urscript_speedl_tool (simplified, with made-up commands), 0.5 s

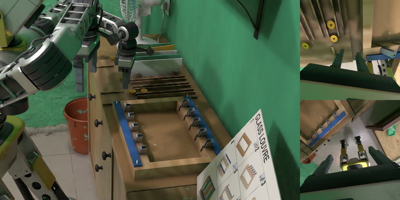R -147 615 1183, 0 100 0, -18 0 -98, 110. L -49 849 1600, -1 100 0, -11 0 -99, 37. Base. Camera 941, 2 50 87, 100 -5 0

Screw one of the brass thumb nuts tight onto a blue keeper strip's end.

right: speedl(in_tool([0.000, 0.000, 0.000, 0.00, 0.00, 0.00]), a=5)
right: rq_move(0)
left: speedl(in_tool([-0.041, -0.212, 0.029, -0.01, 0.00, -0.74]), a=5)
left: rq_move(170)
set_base([0.000, 0.000, 0.000])
